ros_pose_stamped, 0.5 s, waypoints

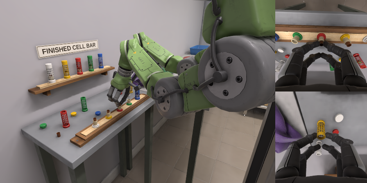R 601 -246 877, 34 0 -94, -1 100 0, 18, tips 18 -17 147, 18 18 146, -18 10 144, -18 -9 144. L 486 0 865, 35 0 -94, -1 100 0, 6, tips 19 11 146, 18 -11 145, -18 -6 144, -18 5 144. Base. Camera 29 509 1191, 51 -77 -38, -83 -55 -1
right_pose: {position: {x: 0.6014, y: -0.2462, z: 0.8767}, orientation: {x: -0.005, y: 0.985, z: 0.001, w: 0.174}}
right_gripper: {position: 0.0184}
right_thumb: {thumb_x: 0.0184, thumb_y: -0.0167, thumb_z: 0.1466}
right_index: {index_x: 0.0184, index_y: 0.0178, index_z: 0.1462}
right_middle: {middle_x: -0.0184, middle_y: 0.0101, middle_z: 0.1443}
right_ring: {ring_x: -0.0184, ring_y: -0.0093, ring_z: 0.1439}
left_pose: {position: {x: 0.4860, y: 0.0002, z: 0.8654}, orientation: {x: -0.005, y: 0.984, z: -0.001, w: 0.176}}
left_gripper: {position: 0.0059}
left_thumb: {thumb_x: 0.0185, thumb_y: 0.0114, thumb_z: 0.1455}
left_index: {index_x: 0.0184, index_y: -0.0105, index_z: 0.1454}
left_middle: {middle_x: -0.0184, middle_y: -0.0060, middle_z: 0.1439}
left_ring: {ring_x: -0.0184, ring_y: 0.0052, ring_z: 0.1441}
base: {forward: 0.0000, left: 0.0000, turn_left: 0.000}

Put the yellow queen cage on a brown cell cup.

right_pose: {position: {x: 0.5926, y: -0.2221, z: 0.9056}, orientation: {x: -0.005, y: 0.985, z: 0.001, w: 0.174}}
right_gripper: {position: 0.0004}
right_thumb: {thumb_x: 0.0184, thumb_y: 0.0214, thumb_z: 0.1210}
right_index: {index_x: 0.0184, index_y: -0.0336, index_z: 0.1070}
right_middle: {middle_x: -0.0184, middle_y: -0.0327, middle_z: 0.1098}
right_ring: {ring_x: -0.0184, ring_y: 0.0330, ring_z: 0.1096}
left_pose: {position: {x: 0.4860, y: -0.0005, z: 0.8649}, orientation: {x: -0.001, y: 0.985, z: -0.001, w: 0.175}}
left_gripper: {position: 0.0116}
left_thumb: {thumb_x: 0.0185, thumb_y: 0.0149, thumb_z: 0.1461}
left_index: {index_x: 0.0184, index_y: -0.0135, index_z: 0.1458}
left_middle: {middle_x: -0.0184, middle_y: -0.0092, middle_z: 0.1444}
left_ring: {ring_x: -0.0184, ring_y: 0.0085, ring_z: 0.1446}
